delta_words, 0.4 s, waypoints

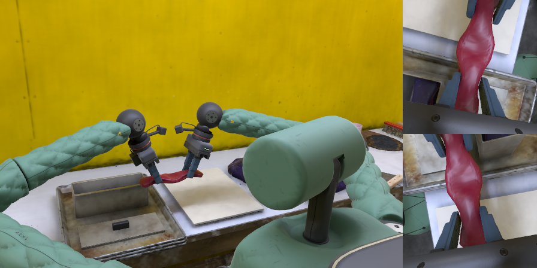R -29 536 1137, -32 93 -16, -44 1 90, 32. L -132 534 1087, 33 93 16, 43 0 -90, 32. Base. Camera 682, 1 33 94, 100 -3 0

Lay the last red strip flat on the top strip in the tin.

R left 153 up 4 cw 1 tipright 1 close 1 L left 154 up 3 away 2 tipnear 1 cw 1 tipleft 1 close 1 B500500500
